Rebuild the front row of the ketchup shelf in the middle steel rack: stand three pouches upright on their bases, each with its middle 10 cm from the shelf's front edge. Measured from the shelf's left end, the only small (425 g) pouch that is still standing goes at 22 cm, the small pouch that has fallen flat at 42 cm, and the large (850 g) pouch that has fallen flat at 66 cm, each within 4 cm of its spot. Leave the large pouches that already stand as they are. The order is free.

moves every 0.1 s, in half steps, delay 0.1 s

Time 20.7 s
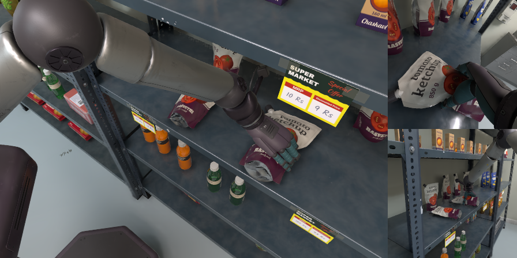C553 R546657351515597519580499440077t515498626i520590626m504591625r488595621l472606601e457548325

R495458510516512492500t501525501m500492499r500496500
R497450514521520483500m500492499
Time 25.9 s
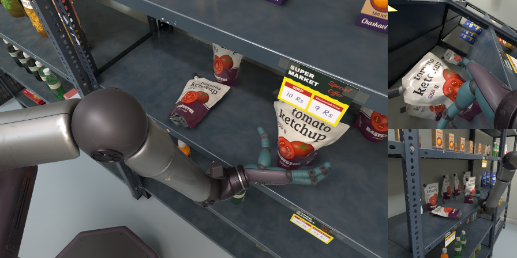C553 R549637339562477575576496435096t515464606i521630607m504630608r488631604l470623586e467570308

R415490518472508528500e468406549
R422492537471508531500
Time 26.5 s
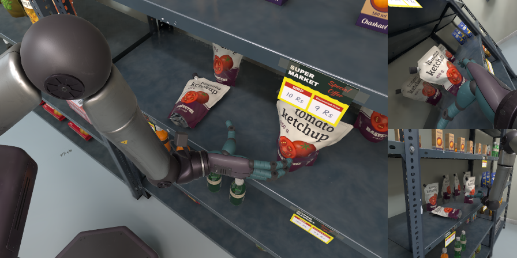C553 R530636346569512571572499431096t515463606i521630606m504630608r488631604l470623586e457547320

R440496562471504535500
R443496563471504535500
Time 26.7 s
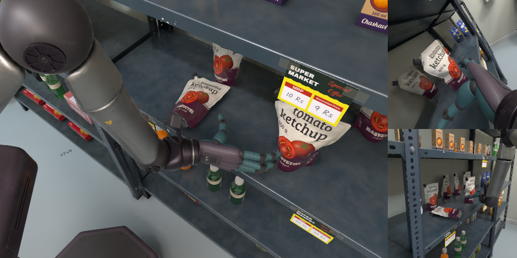C553 R525637351568525569571501430096t515463606i521630606m504630608r488631604l470623586e452540324

R444498565471504535500
R444498565471502535500
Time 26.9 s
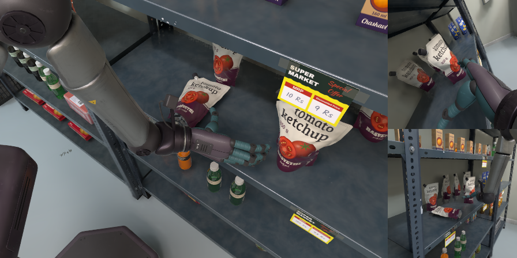C553 R520637356566538565570502429096t515463606i521630606m504630608r488631604l470623586e446535328

R444500567471500535500
R444502567470498533500
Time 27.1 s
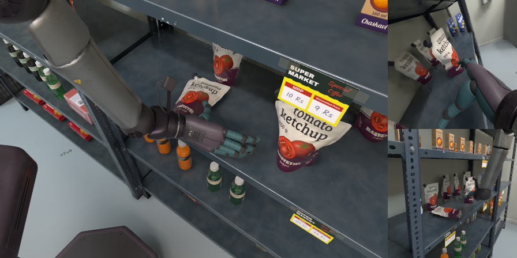C553 R515638361562550561569503428096t515463606i521630606m504630608r488631604l470623586e440530332

R447502568469496531500
R448506570467494532500
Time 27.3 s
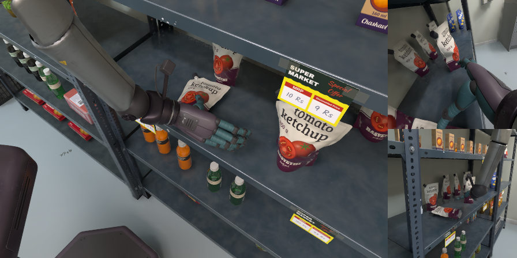C553 R510638367556560557569503428096t515463606i521630606m504630608r488631604l470623586e435527337

R450506569467490532500
R451510568469486529500e459488538
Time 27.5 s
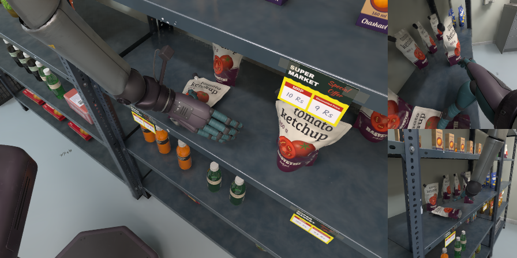C553 R506639372549570551570503429096t515463606i521630606m504630608r488631604l470623586e429525341

R454512565468482528500e472494528
R456516564467480526500e488502524
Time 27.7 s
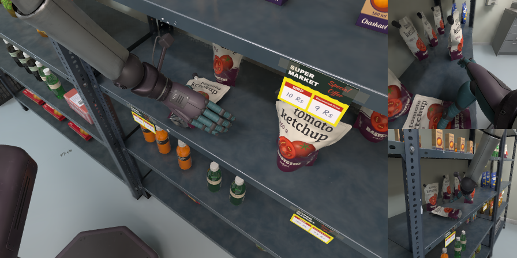C553 R501640378541579546573502432096t515463606i521630606m504630608r488631604l470623586e427524344

R465516552472482522500e495506519
R476512533
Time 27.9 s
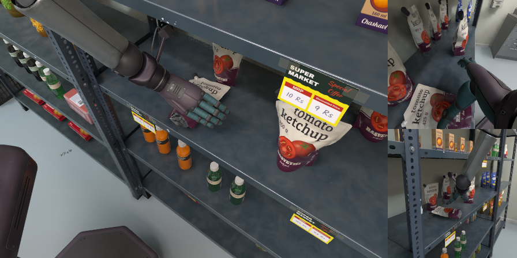C553 R498642383532586540577501436096t515463606i521630606m504630608r488631604l470623586e426525346

R490506513492494507500
hold
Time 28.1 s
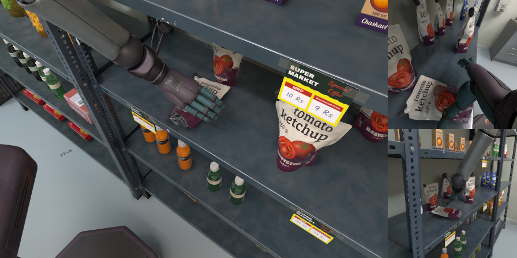C553 R496643386528589537579501438096t515463606i521630606m504630608r488631604l470623586e426525346

hold
hold
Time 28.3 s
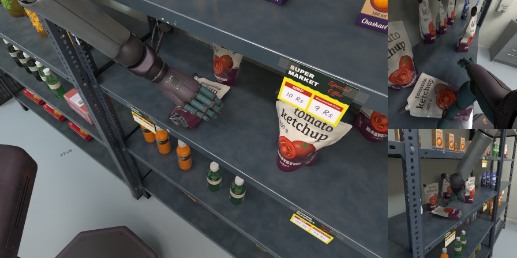C553 R495644386527589537579502439096t515463606i521630606m504630608r488631604l470623586e426525346

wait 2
R499498496
R500498496
hold
